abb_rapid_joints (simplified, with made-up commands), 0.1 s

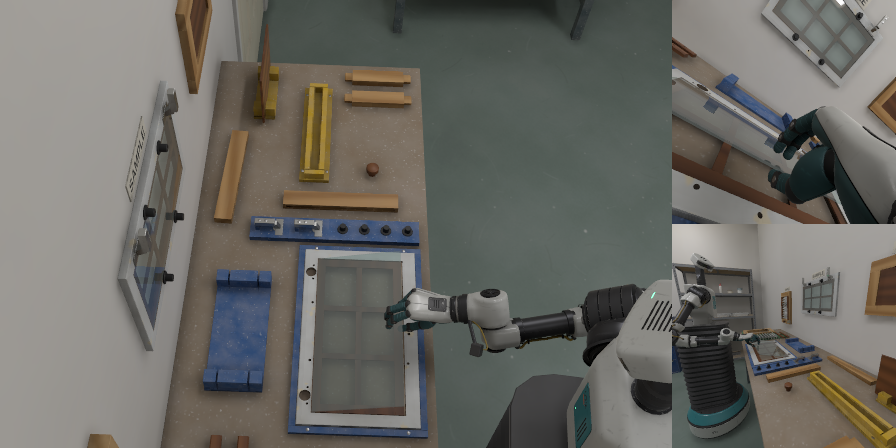R joints -31 30 120 -24 -17 51, 394 -305 68, 58 1 -81, 81 2 58, 19, tips 16 30 124, 23 64 125, 7 64 124, -10 42 59, -22 41 53. Torso joints 328. Base. Camera 467 537 1657, 5 -57 -82, -99 -13 3
MoveAbsJ [-30.7,30.0,120.3,-23.9,-17.2,51.3], v10, fine, tool0;
g_MoveTo 19.2;
Set_thumb [15.9,29.7,123.9];
Set_index [23.4,64.2,125.0];
Set_middle [6.7,63.6,124.1];
Set_ring [-10.1,41.8,58.7];
Set_little [-21.9,40.5,53.1];
Set_torso [328.2];
Set_base [0.0,0.0,0.0];

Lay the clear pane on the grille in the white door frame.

MoveAbsJ [-30.5,26.5,119.6,-21.0,-18.6,46.1], v150, fine, tool0;
g_MoveTo 23.0;
Set_thumb [14.7,26.5,124.1];
Set_index [23.4,65.0,125.0];
Set_middle [6.7,63.9,125.3];
Set_ring [-10.2,40.8,62.6];
Set_little [-21.3,39.5,56.3];
Set_base [-0.1,0.1,0.0];
